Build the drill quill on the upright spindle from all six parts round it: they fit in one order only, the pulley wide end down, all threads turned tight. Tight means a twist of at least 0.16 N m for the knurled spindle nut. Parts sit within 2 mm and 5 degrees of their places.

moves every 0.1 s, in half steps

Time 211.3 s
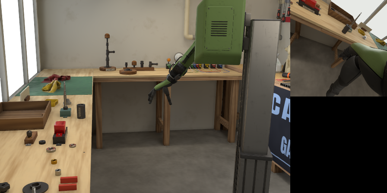C513 R521610699500600500402500522096t515488623i521606624m504606625r487607622e590504690

hold
Rm500498500
Ri498500500m500481499r500489501
Ri496500500m500456485r500458494
Ri495500500m502444462r502436467
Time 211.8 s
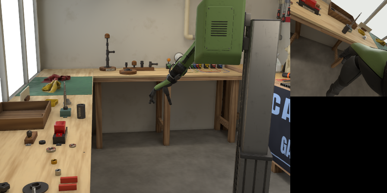C513 R521610699500600500402500522093t515488623i519606624m504586623r487592623e590504690

Ri496500500m502457456r503447447
Rm502480467r502475456
Rr501495477
Rm500498493r500499493
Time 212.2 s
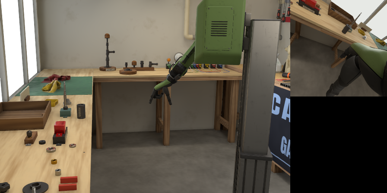C513 R521610699500600500402500522072t515488623i515605624m506543578r490539571e590504690

Rm500500495r500500495
Rr500501496 B500500496
B500500485
B500500469
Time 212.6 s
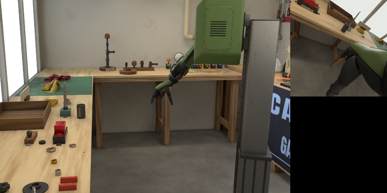C513 R525610701500600500403500525072t515488623i515605624m506543574r490540566e592504689

B500500455
R504500501 B500500443
R504500501 B500500435
B500500430
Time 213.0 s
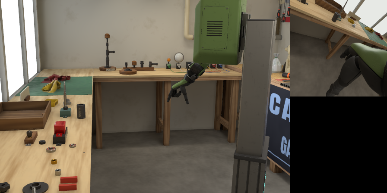C513 R551610709500600500409500541072t515488623i515605624m506544574r490540566e612504686

B500500428
R500500498 B500500430
B500500435
B500500443
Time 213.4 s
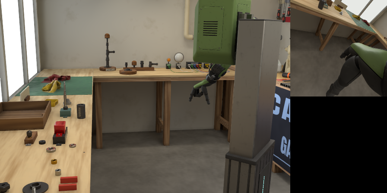C513 R582610711500600500419500559072t515488623i515605624m506543574r490540566e638505676

B500500453
B500500466
R496498501 B500500482
B503500495
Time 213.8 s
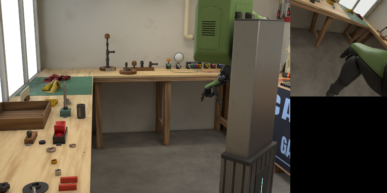C513 R595610710500600500425500566072t515488623i515605624m506543574r490540566e650505669

B511500501
R496500501 B524500501
B537500500
B549500500
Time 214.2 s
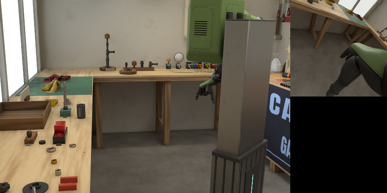C513 R586610718500600500425500566072t515488623i515605624m506543574r490540566e643504675

B556500500
B561500500
B562500500
B560500500
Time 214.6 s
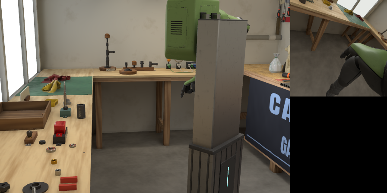C513 R568610734500600500425500566072t515488623i515605624m506543574r490540566e623504692

B555500500
B547500499
B536500499
B523500500
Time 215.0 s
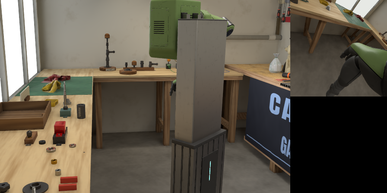C513 R551610749500600500425501566072t515488623i515605624m506543574r490540566e608504706

B510500501
B502500505
B499500513
B499500523
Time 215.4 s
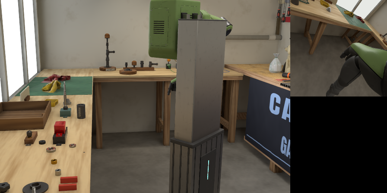C513 R547610749500600500423500564072t515488623i515605624m506543574r490540566e604504709

B500500534
R493500502 B500500543
B500500551
B500500558
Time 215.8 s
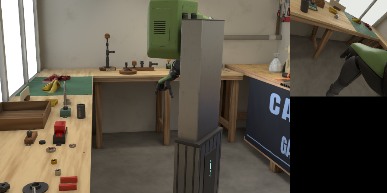C513 R526610750500600500415500553072t515488623i515605624m506543574r490540566e590504716

B500500565
B500500570
R498500500 B500500575
B500500578
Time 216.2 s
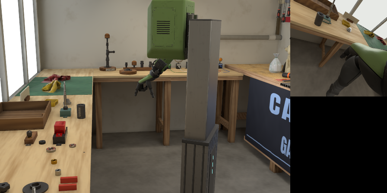C513 R498610745500600500407500536072t515488623i515605624m506543574r490540566e564504725

R499498498 B500500580
B500500580
B500500579
B500500577
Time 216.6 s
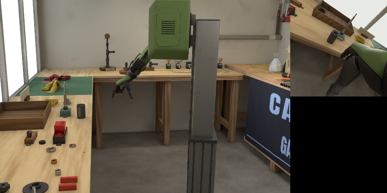C513 R464610732500600500401500513072t515488623i515605624m506543574r490540566e533504729

B500500574
B500500570
B500500564
B500500556
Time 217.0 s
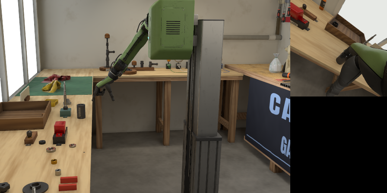C513 R435610711500600500401500489072t515488623i515605624m506543574r490540566e506504725

R502500500 B500500548
B500500540
B500500531
B500500521
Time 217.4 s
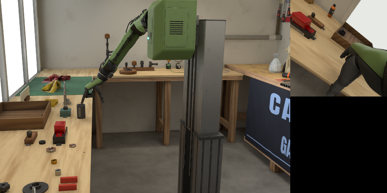C513 R424610699500600500402500478072t515488623i515605624m506543574r490540566e490504720

R502500500 B500500511
R501500502
R501500502
hold
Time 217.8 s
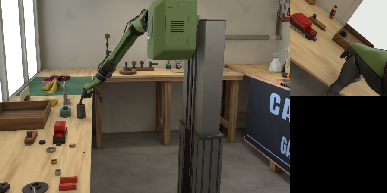C513 R422610698500600500403500477072t515488623i515605624m506543574r490540566e488504720

hold
hold
R503504497499506504500t500508501i500487501
R508510492500512508500t500512501i500483501
R513516481499518512500t500512501i500485501
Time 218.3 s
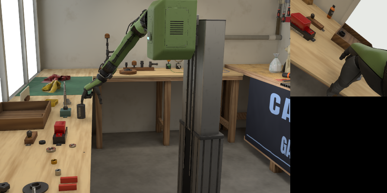C513 R423611698497600500402497481059t515495624i515594625m506543574r490540566e493508720

R514520469496522515500t500513500i500487500
R513524450494528515500t500513500i500493500
R510526428492532514500t500511500i500495500
R504522410491530510500t500505500i500498500
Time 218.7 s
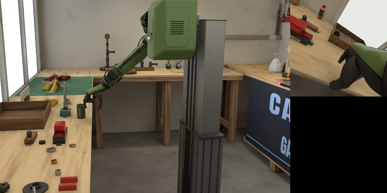C513 R426616687486599497401486502039t515510624i515583625m506543574r490540566e511529715

R499516399488526507500t500503500i500495500
R494508393487522503500t501513499i501484499m500500498r500500498
R492500395485518500500t500503500i500496500m501500500r500500499
R490492394484514500500t500499500i500504500m500500501r500500501
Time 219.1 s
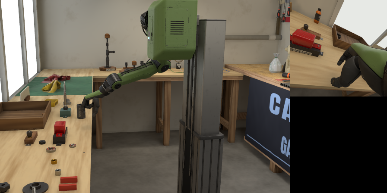C513 R424618664482598491403484520024t516518624i516572625m506543573r490540565e521556696

R490486396484512498500r500500501
R491480399485510496500i499506500
R490474400483506496500
R490468400482504497500
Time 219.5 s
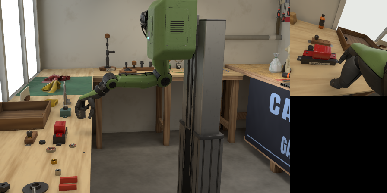C513 R422613642484597480405490529034t515513624i515581625m506543575r490540566e521571675

R490464400482502497500
R492460403482500497500
R491456405482498497500
R489456406483496496500
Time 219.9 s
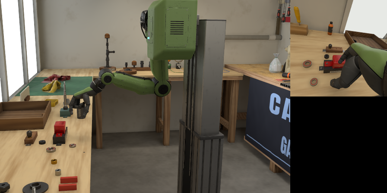C513 R419604621485593467405496530035t515513624i515581625m506544575r490540566e518579653

R482464411483496496500
R461500426488496499500
R442542446494496500500
R433568462
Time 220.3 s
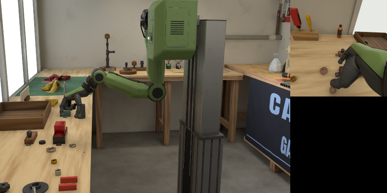C513 R411604605488590459404500527035t515513624i515581625m506544575r490540566e510581637

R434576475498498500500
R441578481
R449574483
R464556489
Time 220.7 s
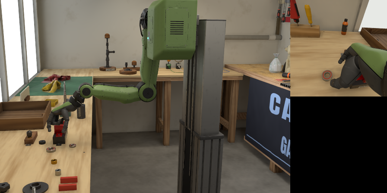C513 R400619600489590458403501526035t515513624i515581625m506544575r490540566e499580633

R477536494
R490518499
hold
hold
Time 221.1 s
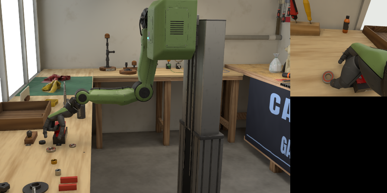C513 R395625598489590457403501526035t515513624i515581625m506544575r490540566e496580632

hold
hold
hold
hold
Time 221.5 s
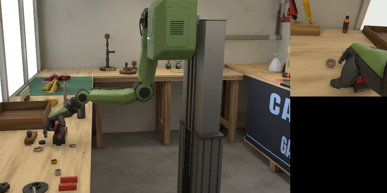C513 R395625598489590458404500526035t515513624i515581625m506544575r490540566e496580632

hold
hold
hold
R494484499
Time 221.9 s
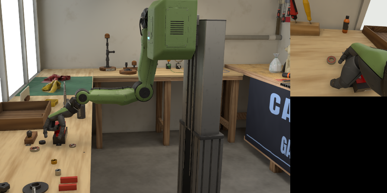C513 R396625598489590458404500526035t515513624i515581625m506544575r490540566e496580632

R488464499
R482440499
R475420500
R471408499500502500500
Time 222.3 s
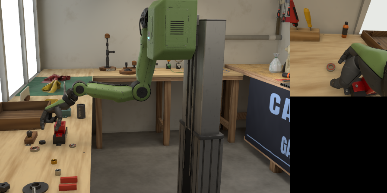C513 R392613598489590458404500527035t515513624i515581625m506544575r490540566e492579632

R471402499
R471400499500502500500
R471400501500502502500
R471402501500502502500
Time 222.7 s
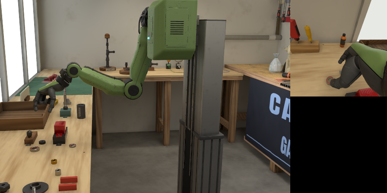C513 R385592598487590457404500528035t515513624i515581625m506544575r490540566e482576630

R469402498498504500500
R471406499
R475416500500502500500
R481436501500502500500
